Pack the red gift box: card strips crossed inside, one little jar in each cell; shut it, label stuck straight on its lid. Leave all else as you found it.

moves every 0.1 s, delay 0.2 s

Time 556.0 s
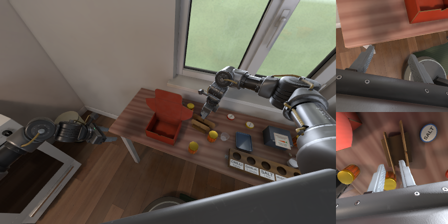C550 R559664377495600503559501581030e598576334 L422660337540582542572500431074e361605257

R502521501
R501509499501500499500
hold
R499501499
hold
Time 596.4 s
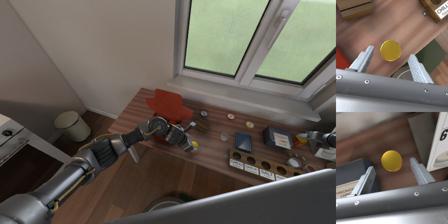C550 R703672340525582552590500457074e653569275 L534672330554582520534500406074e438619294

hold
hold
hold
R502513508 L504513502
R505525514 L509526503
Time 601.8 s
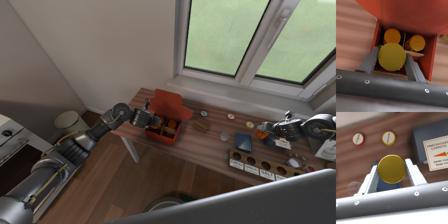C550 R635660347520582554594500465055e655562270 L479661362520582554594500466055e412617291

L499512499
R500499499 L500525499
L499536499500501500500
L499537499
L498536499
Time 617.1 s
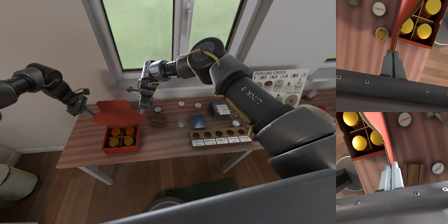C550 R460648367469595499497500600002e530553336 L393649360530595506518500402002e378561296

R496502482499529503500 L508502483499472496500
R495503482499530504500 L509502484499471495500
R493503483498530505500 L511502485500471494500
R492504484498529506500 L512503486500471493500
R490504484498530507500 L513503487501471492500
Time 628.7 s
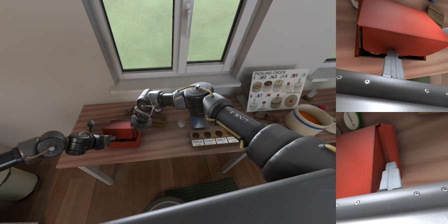C550 R454676355471595510596529505000e528586331 L422668337525579556597479487000e356593261

R501507501 L500499499
R501504502500501499500 L500497496500501500500
R503495506 L500496494
R504484512501500502500e509487508 L500497494
R503475525504499507500 L500498496
R499473532506498511500
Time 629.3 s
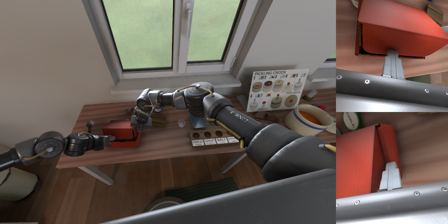C550 R455675355472595510596528504000e530584332 L423667335526579556597478486000e356592259

R484479529506498513500
R467487518505498512500
R457496505504498510500
R458501498503499507500
R469505493502500505500
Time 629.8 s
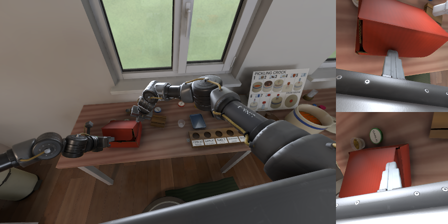C550 R447665366455588516589544510000e530583333 L422666334525579556597479486000e355592258

R481506493501500502500
R493506495
hold
hold
R498503498
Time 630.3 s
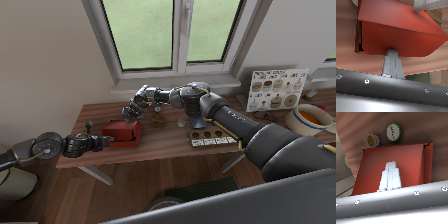C550 R436667364450585518587548511000e524585330 L422666334525579556597479486000e355592258

L500500501500500500500
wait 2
L501503505
R498503498 L501506507
R498504497 L501508508
R498504497 L501508507
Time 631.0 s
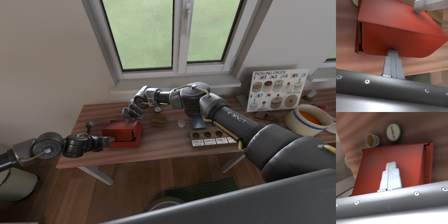C550 R436667364451585518587548511000e524585330 L422667334525579556597479486000e356593259

R498505497 L501507505
R498505496 L501508502
R499505496 L500508499
R499505496 L500509498
R499506496 L500508497
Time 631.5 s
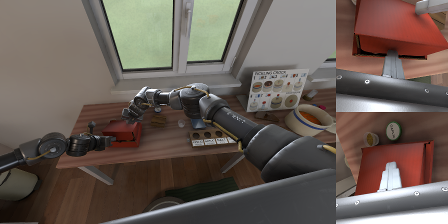C550 R436668364450585518587548511000e524586329 L423670336525579556597479486000e357595260

R500506496 L500507497
hold
L499502500
hold
hold
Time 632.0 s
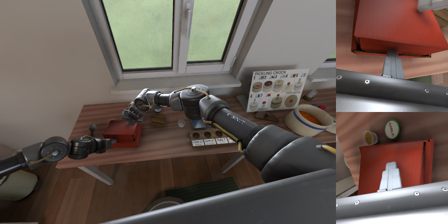C550 R436669363450585518587548511000e524587329 L423674334525579556597479486000e357596259

hold
L497489492498501499500
L494476485496502498500
R500502498 L491462485491503495500
L492458492487504493500
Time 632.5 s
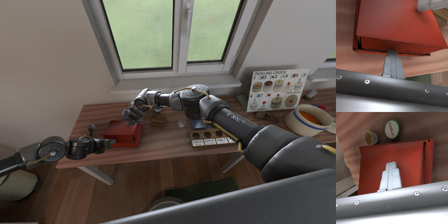C550 R436670362450585518587549511000e524587329 L421669331527580554596477486000e355593257

R498504498 L492470510483504492500
R497506498 L494490527481504493500
R497507497 L495507540480503494500
R498506498 L495515541482502495500
R499505499 L497521525488501497500
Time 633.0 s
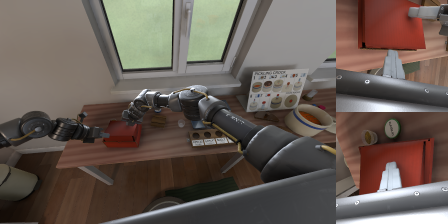C550 R435671362450585518587548511000e523588328 L418659338539587529592462488000e357583269

R501501500 L498524508494500499500e514506515
R510490501 L498524496
R522479503 L499519495
R538473504 L500516496
R549475503 L501516497
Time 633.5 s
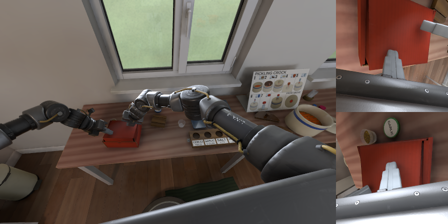C550 R438669362450585518587548511000e525588329 L417669344543588519590458492000e365585278

R556479503499502502500e563484520 L501517498
R556483502499504503540e564488514 L501515498
R557490503498507505540e567498507 L500510499
R557495505498509506540 L500502499
R558500506497510507540 L500489500
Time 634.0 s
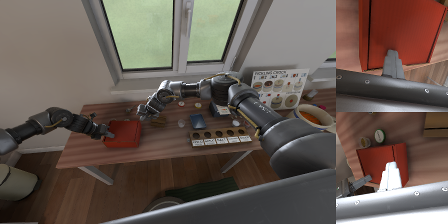C550 R464658364448583520585552506000e559580339 L417676343542589519591458492000e366589278

R558501507497511508538 L499474503
R557501506497511508500 L495460512
R557500506498511508500 L489456519
R558500506498511508500e559503478 L486464524
R558501507498511508500e556502475 L487475524
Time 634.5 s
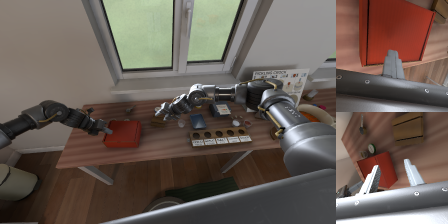C550 R490658367443578526578561490051e585584336 L416665345542589519591459492000e364585278

R557501508498511508500e552501473 L491487516
R558501507498512508500e550501470
R557499507498511508500
R558499506498511508500 L500500499
R559501506497511508500
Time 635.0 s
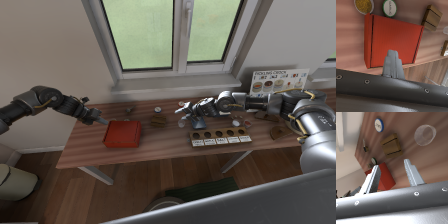C550 R521658371438570536564571472051e617585320 L411656353542589519591458492000e366578283

R559501507497512508500
R559500508498512508500
R558501507498511508500
R558500507498511508500e524491474
R558500507498511508500
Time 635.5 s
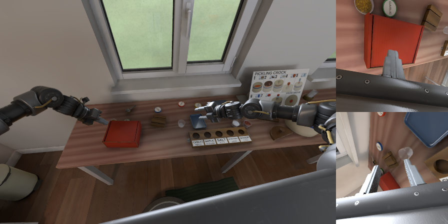C550 R550658375437563545547577458051e634583305 L411657353542589519591459492000e366578283

R558500507498512507500
R558501507498512507500
R559500507498512508500
R560500507498511508500
R559500507498511508500
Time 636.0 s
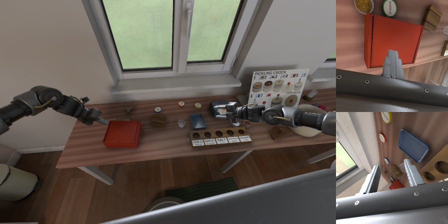C550 R576658378439558554530580448051e641580296 L411656353542589519591459492000e366578283

R557503508498511508500
R548513510498510507500
R535523514499508505500
R514531515499505503500
R499531514
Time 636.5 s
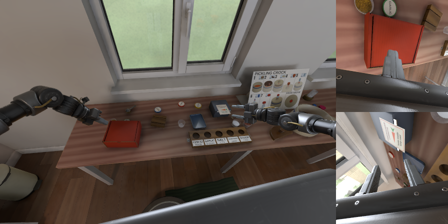C550 R603661383442552563509581442051e645581290 L411656353542589519591459492000e366578283

R493521509
hold
hold
hold
R500500499
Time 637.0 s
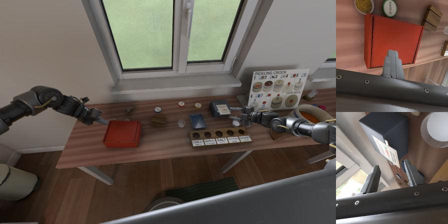C550 R604671387443551564506581441051e639591294 L411656353542589519591459492000e366578282

hold
R499501500
R499500500
hold
hold
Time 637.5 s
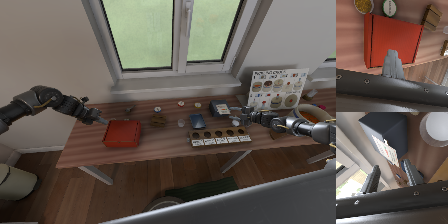C550 R604671387443551564506581441051e639591294 L411656353542589519591459492000e366578283

hold
R495504507
R490508514e487508514
R487509515
R490508512
R492507509
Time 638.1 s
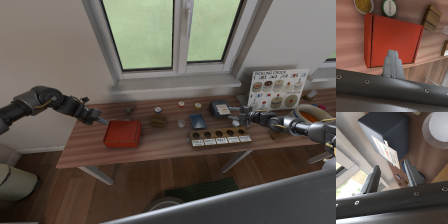C550 R602672389443551564506581441051e636592297 L411656353542589519591459492000e366578283

R493506508
hold
hold
R500500500
R499500500500500500460
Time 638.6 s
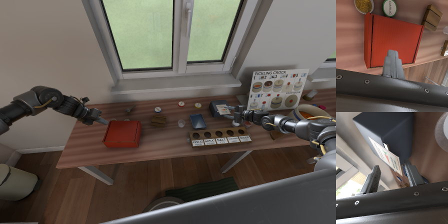C550 R598676394443551564506581441051e631596301 L411656353542589519591459492000e366578283

R499500500500500500460
R500500500500500500460
R500500499500500500460
R500498502
hold
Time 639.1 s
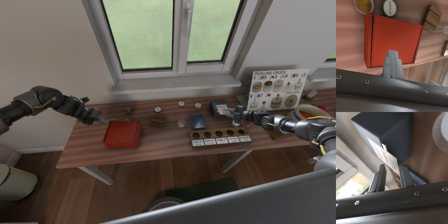C550 R598676393443552564506580441012e632596301 L411656353542589519591459492000e366578283

hold
hold
hold
hold
R500498504
R500491504
